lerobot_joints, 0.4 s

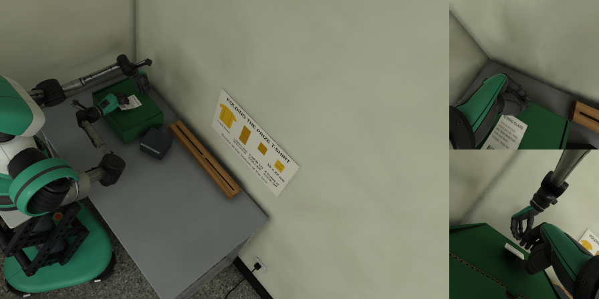R joints 58 -2 -93 75 -31 -79 98, 552 151 139, 74 1 -67, 67 3 74, 27, tips 15 23 124, 21 65 125, 4 65 125, -13 65 121, -27 68 109. L joints 59 8 -24 54 21 -77 69, 692 130 149, 4 -54 -84, -70 -62 36, 0, tips 14 -43 124, 21 -53 126, 5 -52 125, -12 -51 121, -28 -53 109. Torso joints 312. Base. Camera -82 -816 1534, 50 27 -82, 70 -69 19
{"right_j1.pos": 57.9, "right_j2.pos": -1.7, "right_j3.pos": -92.9, "right_j4.pos": 75.3, "right_j5.pos": -31.3, "right_j6.pos": -78.6, "right_j7.pos": 98.0, "right_grip.pos": 29, "right_thumb_x.pos": 14.7, "right_thumb_y.pos": 22.7, "right_thumb_z.pos": 123.9, "right_index_x.pos": 21.2, "right_index_y.pos": 65.1, "right_index_z.pos": 125.2, "right_middle_x.pos": 3.6, "right_middle_y.pos": 65.1, "right_middle_z.pos": 124.7, "right_ring_x.pos": -12.8, "right_ring_y.pos": 65.2, "right_ring_z.pos": 121.2, "right_little_x.pos": -27.5, "right_little_y.pos": 67.8, "right_little_z.pos": 109.2, "left_j1.pos": 58.6, "left_j2.pos": 7.6, "left_j3.pos": -23.7, "left_j4.pos": 53.8, "left_j5.pos": 20.8, "left_j6.pos": -77.1, "left_j7.pos": 68.7, "left_grip.pos": 0, "left_thumb_x.pos": 14.3, "left_thumb_y.pos": -43.4, "left_thumb_z.pos": 123.6, "left_index_x.pos": 21.1, "left_index_y.pos": -52.9, "left_index_z.pos": 126.1, "left_middle_x.pos": 4.5, "left_middle_y.pos": -52.0, "left_middle_z.pos": 125.0, "left_ring_x.pos": -12.4, "left_ring_y.pos": -50.8, "left_ring_z.pos": 121.3, "left_little_x.pos": -27.5, "left_little_y.pos": -52.6, "left_little_z.pos": 109.5, "t1.pos": 312.1, "forward.pos": 0.0, "left.pos": 0.0, "turn_left.pos": 0.0}

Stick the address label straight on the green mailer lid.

{"right_j1.pos": 54.3, "right_j2.pos": 4.2, "right_j3.pos": -93.9, "right_j4.pos": 87.7, "right_j5.pos": -33.8, "right_j6.pos": -79.8, "right_j7.pos": 95.3, "right_grip.pos": 28, "right_thumb_x.pos": 14.8, "right_thumb_y.pos": 24.2, "right_thumb_z.pos": 124.5, "right_index_x.pos": 21.2, "right_index_y.pos": 65.3, "right_index_z.pos": 125.2, "right_middle_x.pos": 3.7, "right_middle_y.pos": 65.3, "right_middle_z.pos": 124.7, "right_ring_x.pos": -12.9, "right_ring_y.pos": 65.4, "right_ring_z.pos": 121.2, "right_little_x.pos": -27.5, "right_little_y.pos": 67.7, "right_little_z.pos": 109.2, "left_j1.pos": 58.9, "left_j2.pos": 7.0, "left_j3.pos": -23.8, "left_j4.pos": 52.2, "left_j5.pos": 20.6, "left_j6.pos": -76.0, "left_j7.pos": 68.7, "left_grip.pos": 0, "left_thumb_x.pos": 14.7, "left_thumb_y.pos": -46.4, "left_thumb_z.pos": 122.7, "left_index_x.pos": 21.1, "left_index_y.pos": -50.2, "left_index_z.pos": 125.2, "left_middle_x.pos": 4.6, "left_middle_y.pos": -51.4, "left_middle_z.pos": 124.8, "left_ring_x.pos": -12.4, "left_ring_y.pos": -51.3, "left_ring_z.pos": 121.3, "left_little_x.pos": -27.4, "left_little_y.pos": -52.5, "left_little_z.pos": 109.5, "t1.pos": 312.3, "forward.pos": -0.2, "left.pos": 0.0, "turn_left.pos": 0.0}
